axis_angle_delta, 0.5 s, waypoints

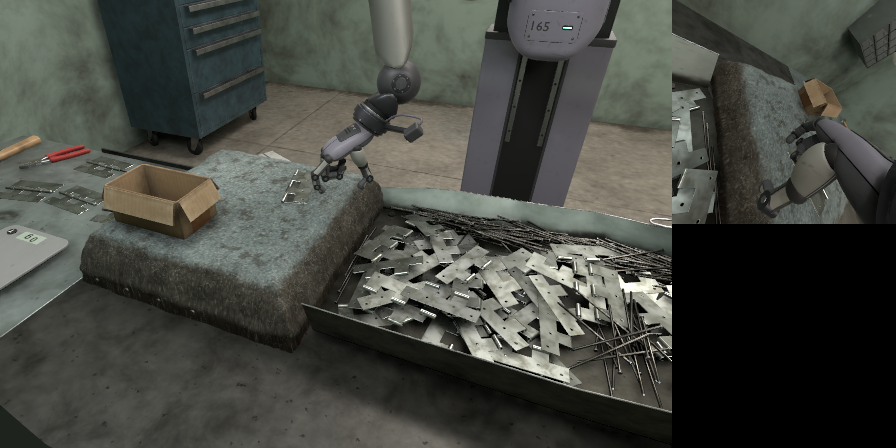R 421 -281 141, 0 0 -100, 59 -81 0, 38, tips 12 4 96, 13 74 96, 5 37 62, -8 34 55. Camera 1054 -22 518, -77 -33 -55, -39 92 0

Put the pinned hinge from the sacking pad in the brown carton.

position: -5.0 -10.5 1.2; rotation: 0.00 0.01 -1.00 21.2; gripper: 3.8; thumb: 0.0 0.1 -0.1; index: 0.0 0.0 0.0; middle: 0.0 0.0 0.0; ring: 0.0 0.0 0.0
